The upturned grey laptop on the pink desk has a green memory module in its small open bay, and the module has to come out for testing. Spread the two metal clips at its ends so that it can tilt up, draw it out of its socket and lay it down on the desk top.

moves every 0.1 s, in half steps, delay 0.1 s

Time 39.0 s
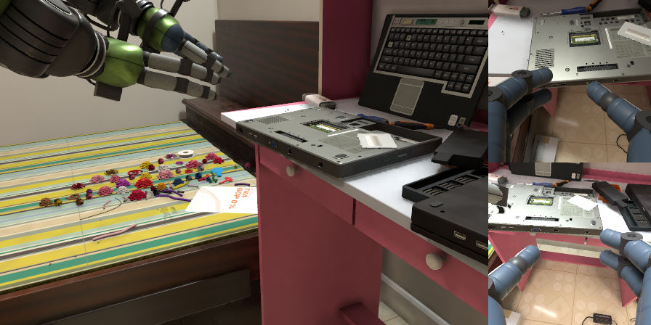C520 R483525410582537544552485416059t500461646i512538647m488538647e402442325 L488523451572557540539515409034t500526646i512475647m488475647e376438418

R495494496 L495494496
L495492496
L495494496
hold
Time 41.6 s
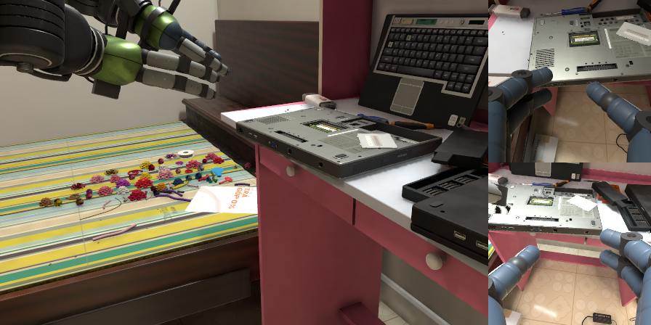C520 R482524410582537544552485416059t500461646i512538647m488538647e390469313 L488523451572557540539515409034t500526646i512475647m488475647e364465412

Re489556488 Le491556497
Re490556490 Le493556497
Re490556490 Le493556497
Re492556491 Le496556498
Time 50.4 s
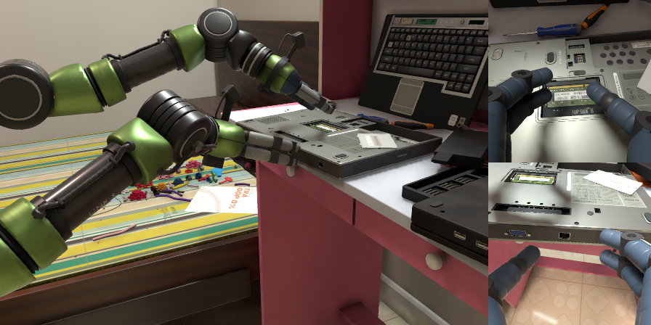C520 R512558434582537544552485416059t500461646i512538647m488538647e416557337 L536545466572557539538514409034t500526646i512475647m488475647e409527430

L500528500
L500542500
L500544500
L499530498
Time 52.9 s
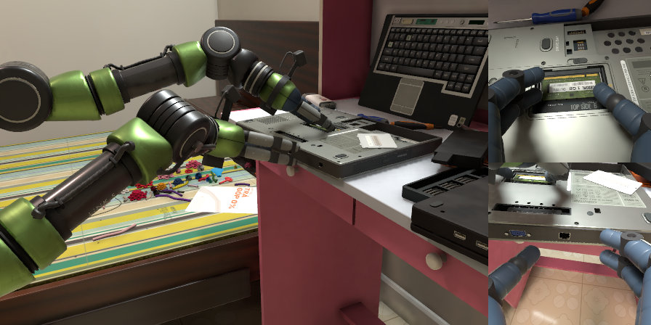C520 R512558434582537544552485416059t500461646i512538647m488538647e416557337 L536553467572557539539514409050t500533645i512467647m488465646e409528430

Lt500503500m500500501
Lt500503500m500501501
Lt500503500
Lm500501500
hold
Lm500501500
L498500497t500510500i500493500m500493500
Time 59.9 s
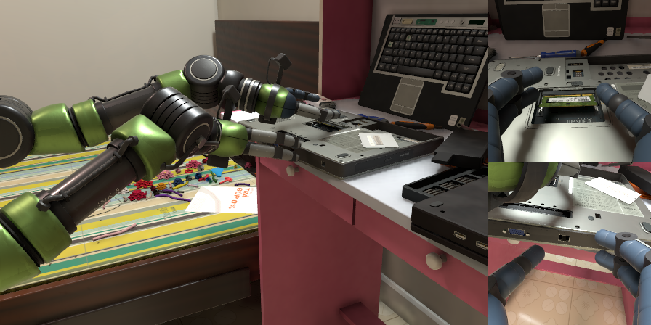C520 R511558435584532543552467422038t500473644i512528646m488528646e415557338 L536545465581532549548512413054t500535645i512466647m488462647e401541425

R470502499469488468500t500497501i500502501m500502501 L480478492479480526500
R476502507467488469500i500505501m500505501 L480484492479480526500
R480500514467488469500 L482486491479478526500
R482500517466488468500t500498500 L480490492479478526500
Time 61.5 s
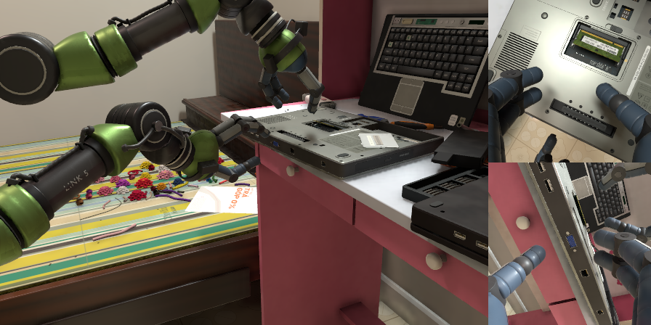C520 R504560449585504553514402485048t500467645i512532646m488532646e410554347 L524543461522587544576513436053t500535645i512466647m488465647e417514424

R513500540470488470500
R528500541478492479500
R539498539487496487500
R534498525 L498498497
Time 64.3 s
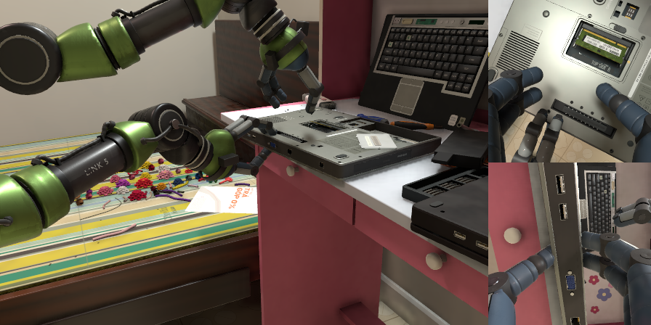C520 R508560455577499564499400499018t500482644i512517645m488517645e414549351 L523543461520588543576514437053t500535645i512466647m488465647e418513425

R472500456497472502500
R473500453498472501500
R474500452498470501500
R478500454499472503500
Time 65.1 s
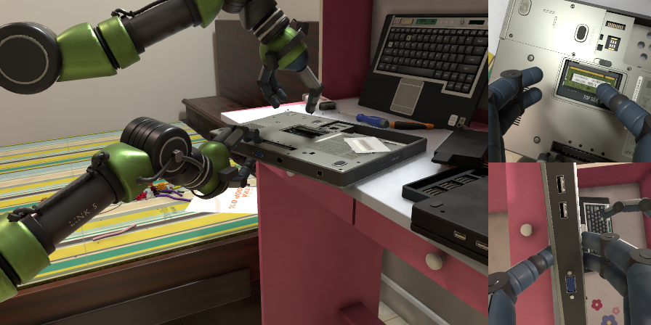C520 R501560443556498583499400499017t500483644i512517645m488517645e411560335 L523543461520588543576514437053t500535645i512466647m488465647e418513425

R495500482
R497500488497494502500
hold
hold
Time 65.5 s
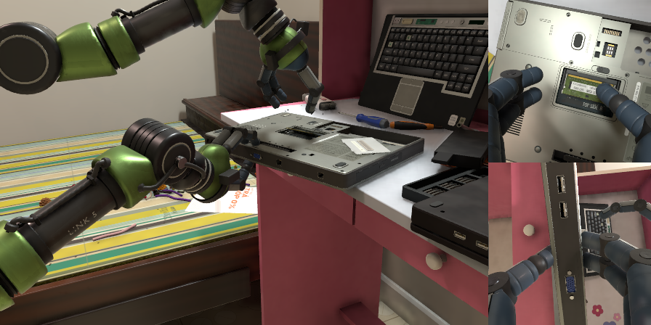C520 R501560441553499585499400499017t500483644i512517645m488517645e411561334 L523543461520588543576514437053t500535645i512466647m488465647e418513425

R498500497
hold
hold
L505508489498512501500
R500498500 L514518481498524501500
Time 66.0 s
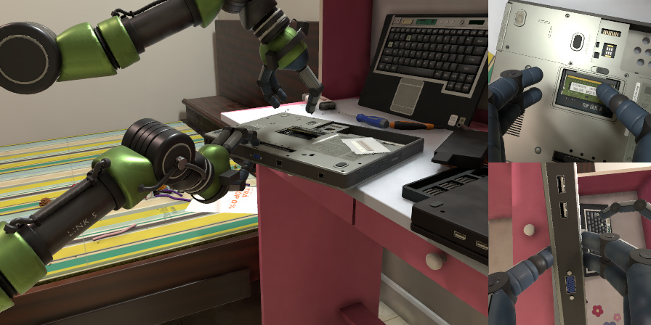C520 R500560441553499585499400499017t500483644i512517645m488517645e411561333 L524543460521588542574514434053t500535645i512466647m488465647e418513425

L517534476497528502500
L515542480498526501500
L510532486
L503518493
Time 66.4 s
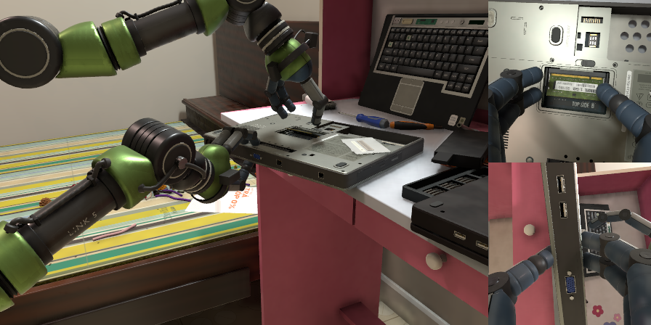C520 R501560441553499585499400499017t500483644i512517645m488517645e411561334 L526550457525589538565514425053t500535645i512466647m488465647e419511425

R500498500 L501504497499504498500
hold
hold
hold
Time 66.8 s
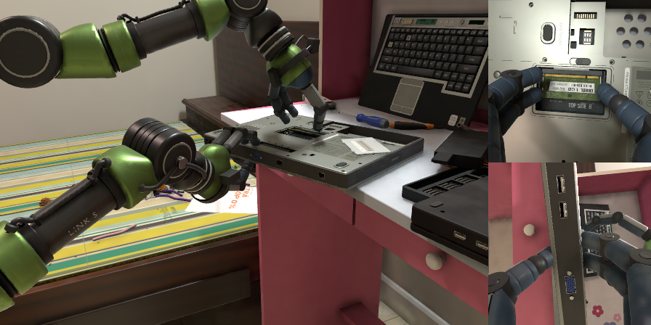C520 R501560441553499585499400499017t500483644i512517645m488517645e411561334 L527550457526589537564513424053t500535645i512466647m488465647e419511425

hold
L496502501
L496508501500498500500
L496510501
L497510499
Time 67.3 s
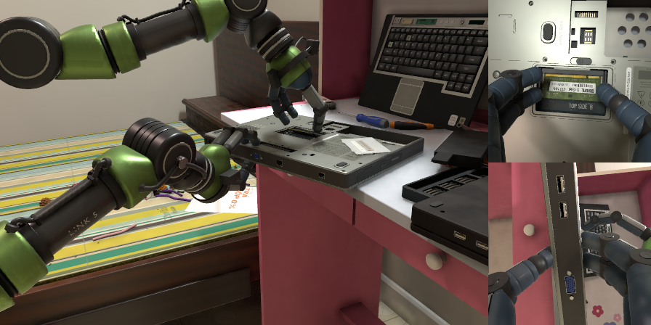C520 R501560441553499585499400499017t500483644i512517645m488517645e411561334 L527552458526589537565513425053t500535645i512466647m488465647e418511425

hold
L499504498
hold
hold
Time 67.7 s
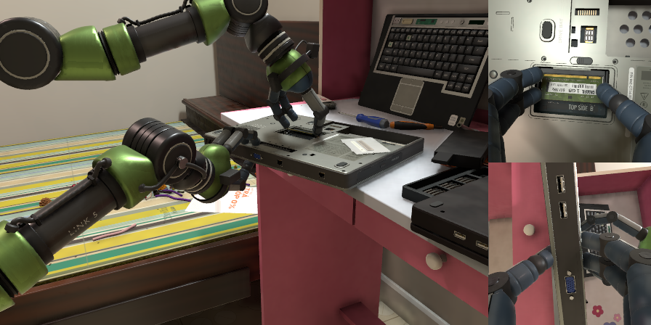C520 R501560441553499585499400499017t500483644i512517645m488517645e411561334 L527552458526589537565513425053t500535645i512466647m488465647e418511425

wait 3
L496500498
hold
hold
L497500499t500501501
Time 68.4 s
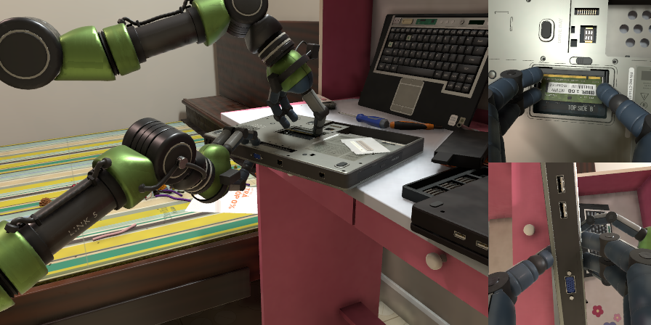C520 R501560441553499585499400499017t500483644i512517645m488517645e411561334 L527553458526589537565513425053t500535645i512466647m488465647e418511425

hold
hold
hold
L497498499t500491500i500508500m500509500
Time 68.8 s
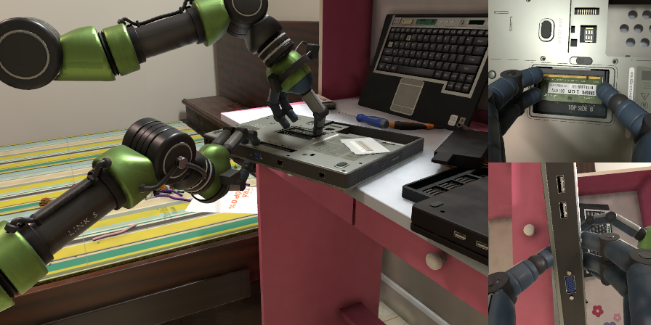C520 R501560441553499585499400499017t500483644i512517645m488517645e411561334 L527553458526589537565513425053t500536646i512466647m488465647e418511425

Lt500487500i500512500m500512500
L498498497501500502500t500491499i500508500m500508499
L498498497t500496498i500500499m500504498
L499498496t500492497i500500499m500507498
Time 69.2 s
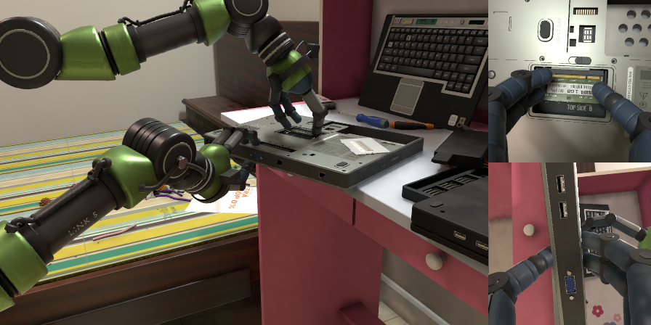C520 R501560441553499585499400499017t500483644i512517645m488517645e411561334 L527553457525589538565513425044t500531646i512474646m488467647e419511425

L499498496t500489496i500503498m500510497
L499498496t500489497i500504499
Ri500477490
hold
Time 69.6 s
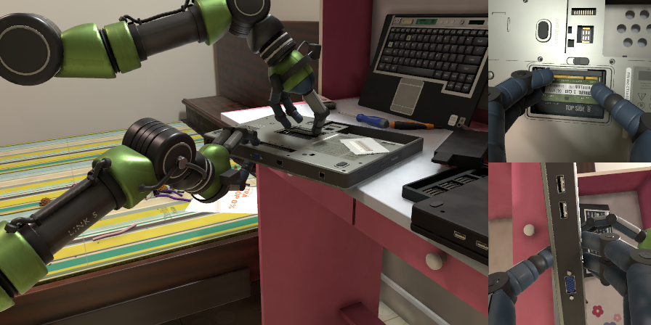C520 R501560441553499585499400499017t500483644i512517645m488517645e411561334 L527553457525589538565514425042t500530645i512477645m488465647e419510425

hold
hold
L498498497501500502500t500484495i500505498m500518496
L499498496t500476491i500512496m500525493
L500498493t500475491
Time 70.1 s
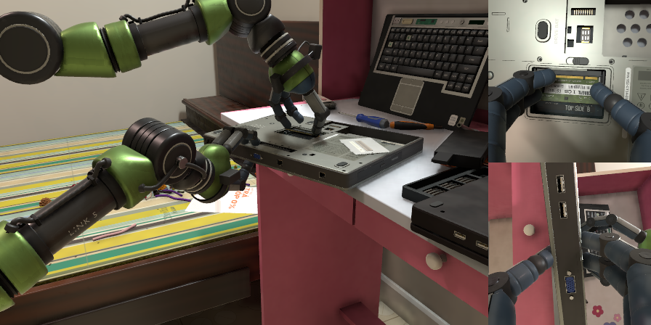C520 R501560441553499585499400499017t500483644i512517645m488517645e411561334 L527553457524589538565515425039t500528644i512482643m488464647e419508425

L500498493
L499498496503502501500i500502500
L499498496
Lm500529493
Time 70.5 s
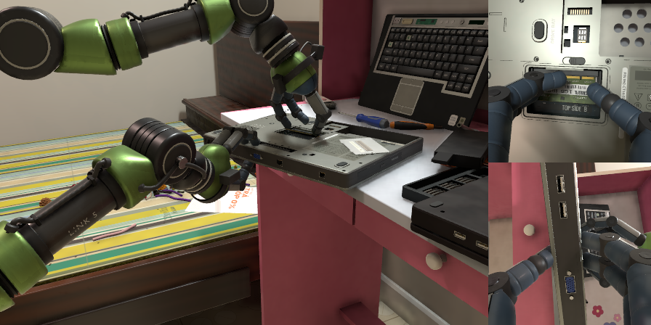C520 R501560441553499585499400499017t500483644i512517645m488517645e411561334 L528553456524589539564516425034t500525644i512488642m488461647e420507424

L498498497500500500500
hold
hold
hold
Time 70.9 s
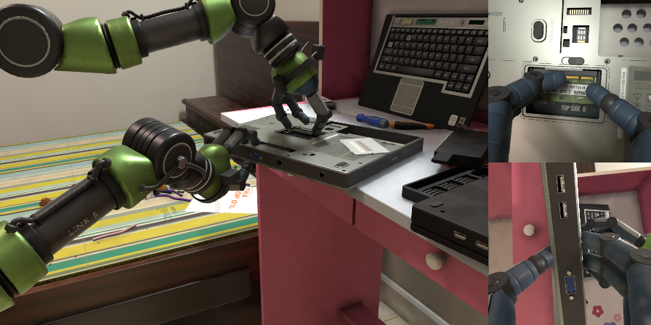C520 R501560441553499585499400499017t500483644i512517645m488517645e411561334 L528553456524589539565516425033t500525644i512488642m488460647e420507424

Lt500469485i500509496m500539488
L499498496t500466482i500512495m500543486
L501498494t500465481i500511495
L500498493503502501500i500505498
L499496496m500546485
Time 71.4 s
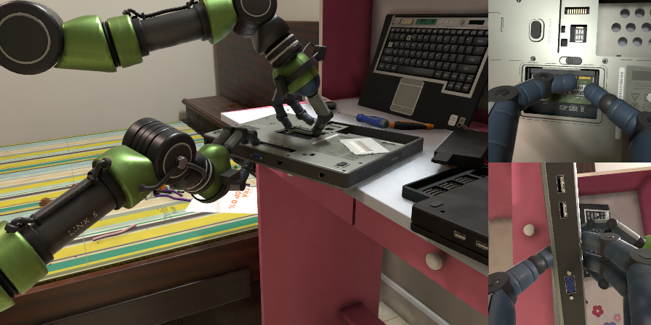C520 R501560441553499585499400499017t500483644i512517645m488517645e411561334 L529553456523589540565517425026t500522643i512499637m488458648e421505424

hold
L498496497
hold
hold
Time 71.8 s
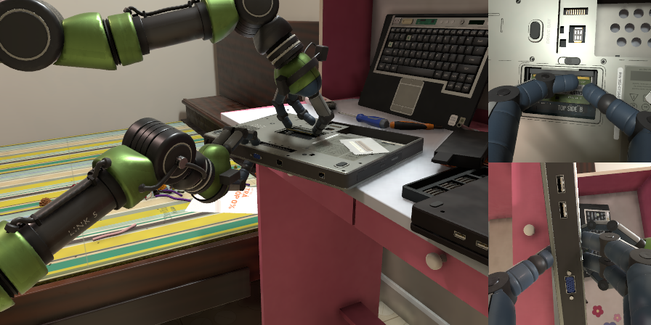C520 R501560441553499585499400499017t500483644i512517645m488517645e411561334 L529553455523588541564518425026t500521642i512499637m488457648e421504423

hold
hold
L493496497
L491494494
L490494492500500500500
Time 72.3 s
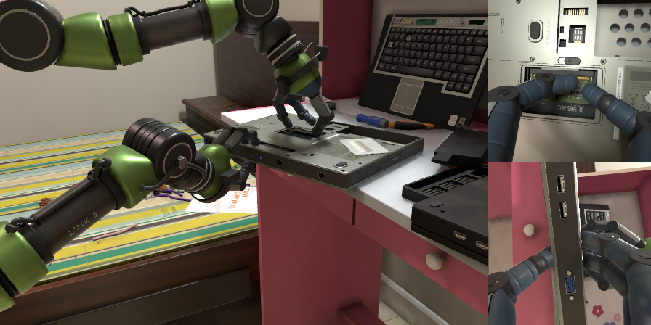C520 R501560441553499585499400499017t500483644i512517645m488517645e411561334 L529553455523588541564518425026t500521642i512499637m488457648e421505423

L490494492
L489494491
L489494491
hold
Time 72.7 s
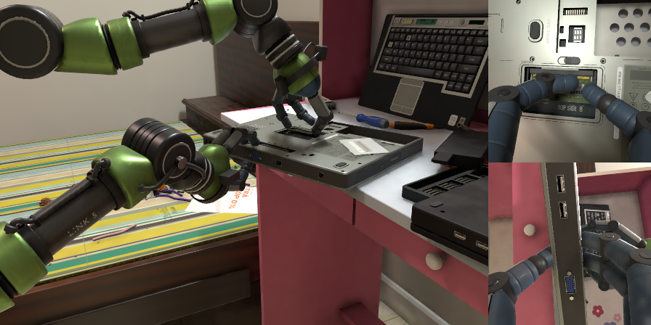C520 R500560441553499585499400499017t500483643i512517645m488517645e411561333 L528553455523588541564518425026t500521642i512499637m488457648e420508423

hold
hold
L492492491
L490492490
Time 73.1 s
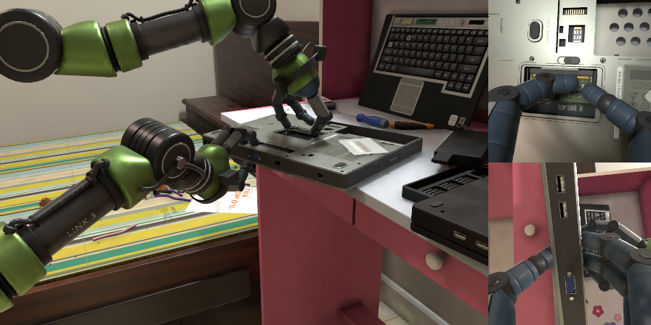C520 R500560441553499585499400500017t500483643i512517645m488517645e411561333 L528553455524588541564518425026t500521642i512499637m488457648e420508423

hold
hold
hold
L490492490
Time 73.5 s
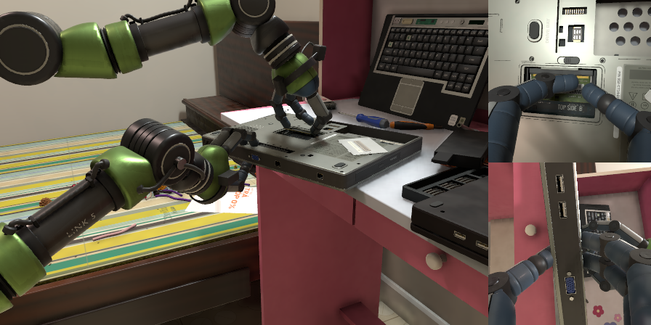C520 R500560441553499585499400500017t500483643i512517645m488517645e410561333 L528553454524588541564517425026t500521642i512499637m488457648e420509423

hold
L492492491t500472485
Lt500523514i500481509m500485508
L498500497498500501500t500525514i500482508m500483509
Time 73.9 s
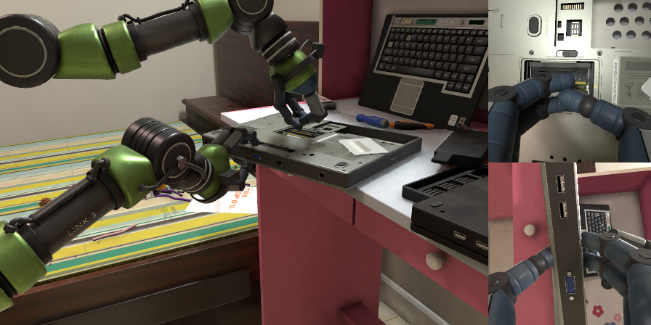C520 R500560441553499585499400500017t500483643i512517645m488517645e411561334 L527552453523588541564518425000t500500634i512494640m488494639e420510422

Lt500522512
Lt500510503
hold
R499498498500500500500 L497492499
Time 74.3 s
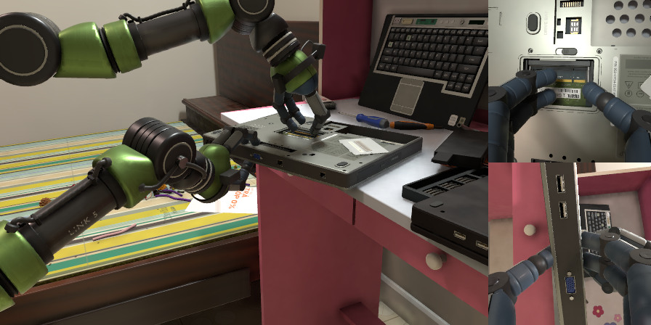C520 R501560441553499585499400500017t500483643i512517645m488517645e411561334 L527552453523589540564517425026t500522645i512479646m488479646e420509422

L496474501m500499500
L494456502
L491440504
L491442504
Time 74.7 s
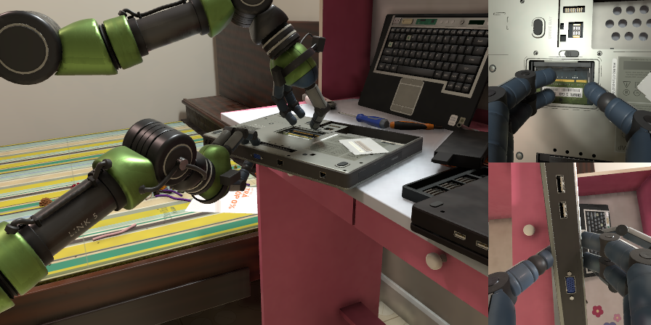C520 R501560441553499585499400499017t500483643i512517645m488517645e411561333 L527545454523589540564517425027t500523645i512478646m488478646e420509423

L492458503
L494478502
hold
hold
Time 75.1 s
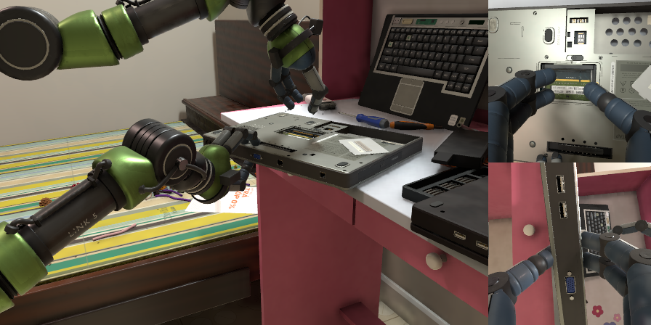C520 R501560441553499585499400499017t500483643i512517645m488517645e411561333 L526542454523589540564517425027t500523645i512478646m488478646e420508423

hold
Lt500499501i500500501
Lt500486501i500505502m500505502
Lt500467500i500506506m500502507
Lt500449491i500510508m500510508
Rt500526486i500476489 Lt500449482m500511506
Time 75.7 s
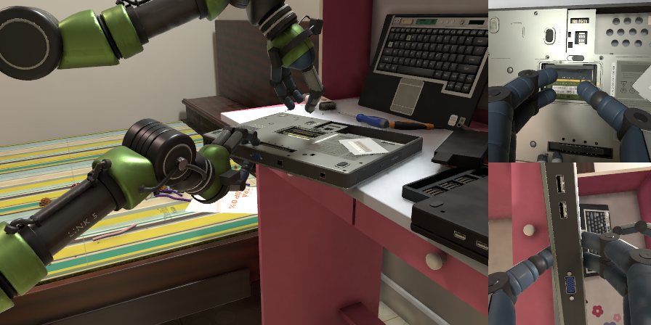C520 R501560441553499585499400499017t500483643i512517645m488517645e411561333 L526541454523589540564517425006t500503647i512481651m488479651e420507423

Lt500465483i500508502
Lt500479486i500507500m500510500
Lt500483488i500508499m500506499
Lt500489491i500515495m500513494
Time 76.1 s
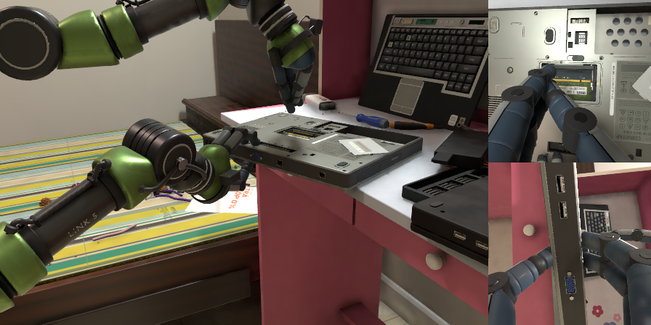C520 R501560441553499585499400499017t500483643i512517645m488517645e411561333 L526542454523589540564517425000t500479643i512477657m488477657e420507423

Lt500502497i500518481m500517481
Lt500514501i500514462m500514462
Lt500516500i500508456m500507456
Lt500518503i500502469m500502467
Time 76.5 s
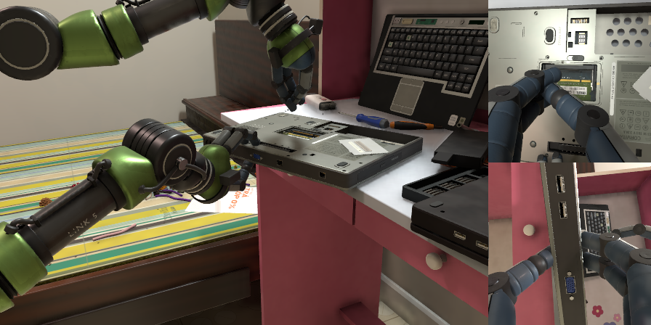C520 R501560441553499585499400499017t500483643i512517645m488517645e411561333 L526542454523589540564517425000t500480639i512489636m488489636e420507423

Lt500518507m500499481
Lt500519511i500500487m500501488
Lm500501489
Lt500510507i500501493m500501493
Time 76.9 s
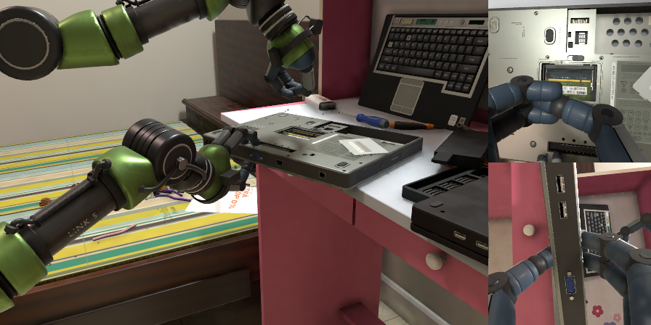C520 R501560441553499585499400499017t500483643i512517645m488517645e411561333 L526542454523589540564517425000t500474624i512485618m488485618e420507423

Lt500510507i500501494
Lt500510508i500502494
Lt500509508m500502495
Lt500509508m500502495
hold
Li500502495m500502495
Lt500508508i500503495m500503495
hold
Lm500502495
hold
Lt500508508
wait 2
Lt500510509i500501496m500501496
Lt500522517i500495509m500495509
Lt500551528i500475526m500475526
Lt500584526i500449529m500450529
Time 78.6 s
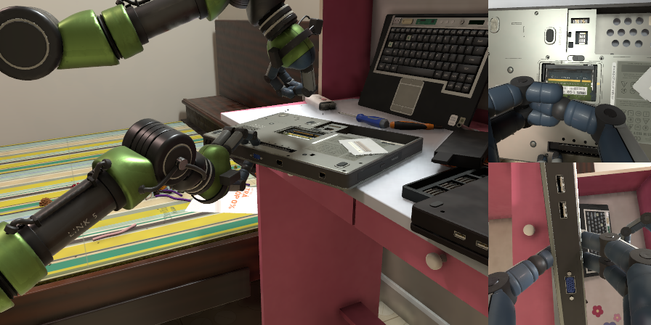C520 R501560441553499585499400499017t500483643i512517645m488517645e411561333 L526542454523589540564517425000t500480630i512487626m488487626e420507423

Lt500594517i500439521m500439521
hold
Lt500532493i500480498m500480498
Lt500511496
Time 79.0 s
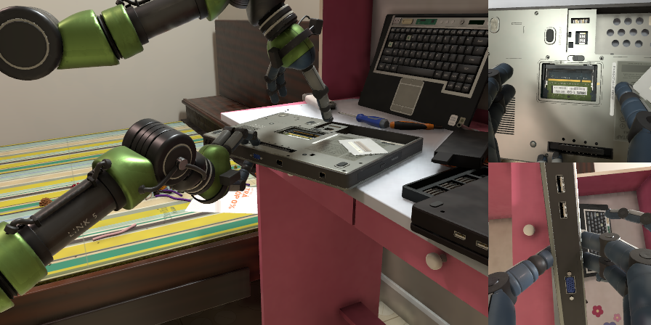C520 R501560441553499585499400499017t500483643i512517645m488517645e411561333 L526542454523589540564517425124t500569648i512429648m488428648e420507423

hold
Li500501500m500501500
Lt500476508i500513505m500510504
Lt500442510i500528509m500533510
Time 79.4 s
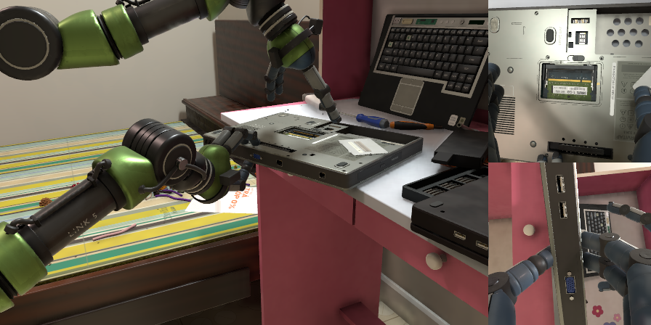C520 R501560441553499585499400499017t500483643i512517645m488517645e411561333 L526542454523589540564517425126t500575646i512426647m488426647e420507423

Lt500414499i500551509m500553509
Lt500409479i500549505m500551505
Li500541501m500534501
hold
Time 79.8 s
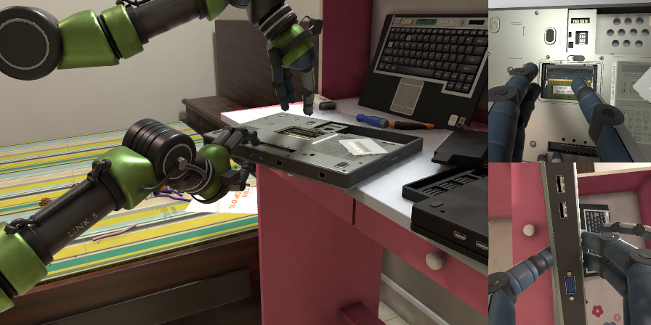C520 R501560441553499585499400499017t500483643i512517645m488517645e411561333 L526542454523589540564517425000t500483646i512474657m488476657e420507423

Rt500526487 Li500507499
Lt500490493i500521493m500518493
Lt500502498i500518481m500520480
Lt500515501i500514462m500515461
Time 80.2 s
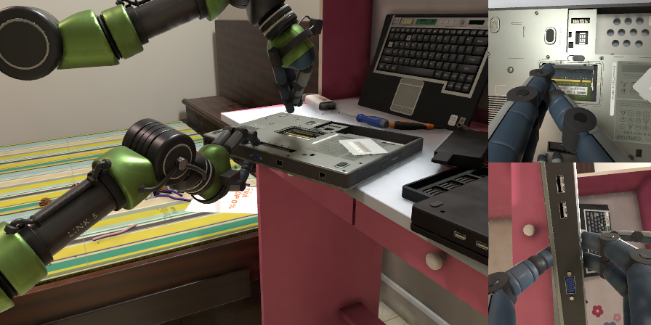C520 R501560441553499585499400499017t500483643i512517645m488517645e411561333 L526542454523589540564517425000t500479644i512480656m488479656e420507423

Lt500519501i500507458m500508456
Li500505465m500504468
Lt500518507i500499480m500501481
Lt500519511m500500489
